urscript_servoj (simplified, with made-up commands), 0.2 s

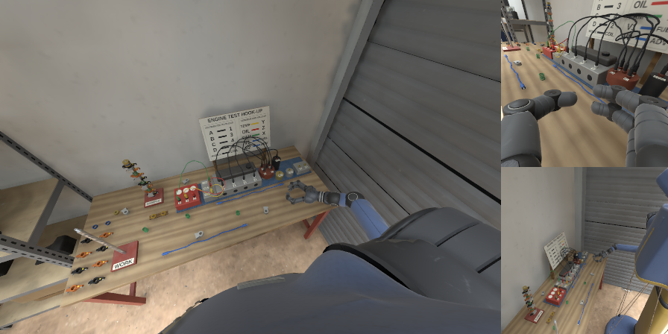R joints -19 34 16 93 -56 18 103, 591 -435 135, 66 69 -30, 73 -69 1, 22, tips 0 -23 159, 15 22 160, -15 22 160. Torso joints 927. Base. Camera 126 -34 1012, 62 -21 -75, -33 -94 0
servoj([-0.3301, 0.5889, 0.2815, 1.6147, -0.9727, 0.3058, 1.7957])
rq_move(218)
set_thumb([0.000, -0.023, 0.159])
set_index([0.015, 0.022, 0.160])
set_middle([-0.015, 0.022, 0.160])
set_torso([0.927])
set_base([0.000, 0.000, 0.0000])

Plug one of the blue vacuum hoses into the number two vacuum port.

servoj([-0.2095, 0.7327, 0.1477, 1.5440, -1.0954, 0.2794, 1.7716])
rq_move(217)
set_index([0.015, 0.022, 0.161])
set_base([0.000, 0.000, 0.0003])
